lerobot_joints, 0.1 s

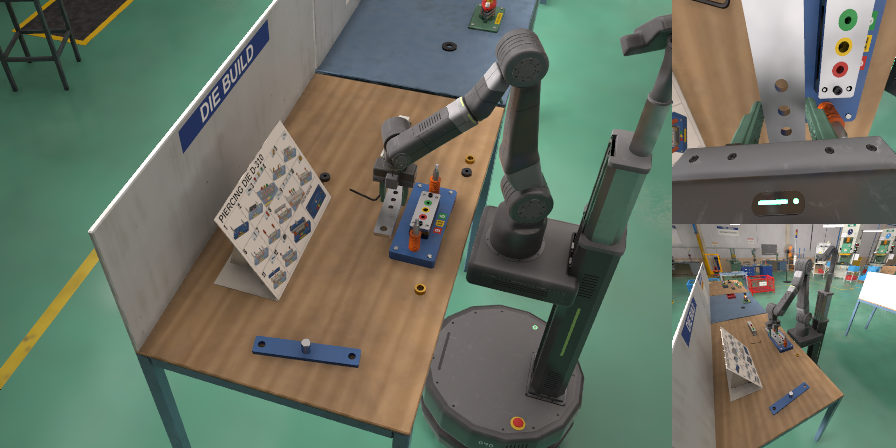R joints -22 18 108 0 53 -70, 406 71 140, 0 0 -100, -100 -5 0, 48. Torso joints 475. Base. Camera 82 1444 1493, 24 -65 -72, -95 -32 -2
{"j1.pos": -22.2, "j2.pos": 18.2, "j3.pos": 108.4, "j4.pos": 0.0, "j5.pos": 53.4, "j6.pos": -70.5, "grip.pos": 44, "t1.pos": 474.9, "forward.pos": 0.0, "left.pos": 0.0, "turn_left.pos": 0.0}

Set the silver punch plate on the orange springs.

{"j1.pos": -20.4, "j2.pos": 10.5, "j3.pos": 111.9, "j4.pos": 0.0, "j5.pos": 57.6, "j6.pos": -71.1, "grip.pos": 34, "t1.pos": 475.3, "forward.pos": 0.1, "left.pos": -0.1, "turn_left.pos": 0.0}
